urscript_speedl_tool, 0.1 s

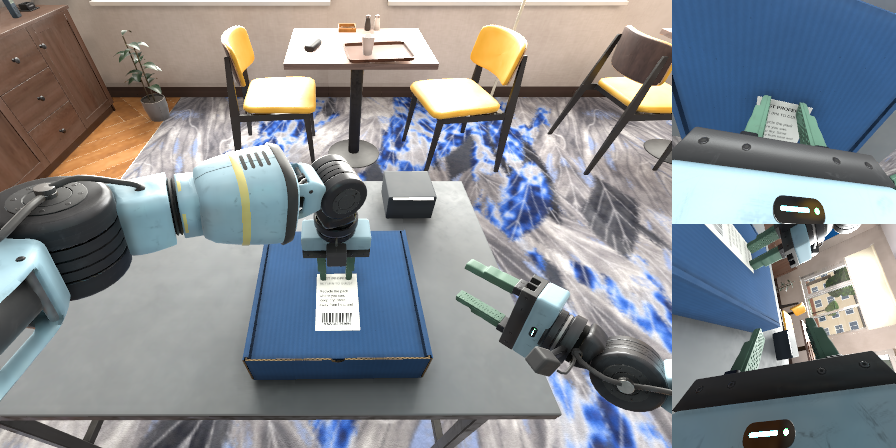R 216 446 301, -68 14 72, 1 -98 21, 58. L 0 505 365, 0 100 0, 100 0 2, 37. Base. Head 0 46. Camera 605, 0 72 70, 100 0 0

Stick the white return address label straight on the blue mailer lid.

speedl(in_tool([-0.037, 0.001, -0.002, 0.01, 0.08, -0.03]), a=5) # right
rq_move(120) # right
speedl(in_tool([0.000, 0.000, 0.000, 0.00, 0.00, 0.00]), a=5) # left
rq_move(170) # left
set_base([0.000, 0.000, 0.00])
set_head([0.00, 0.00])
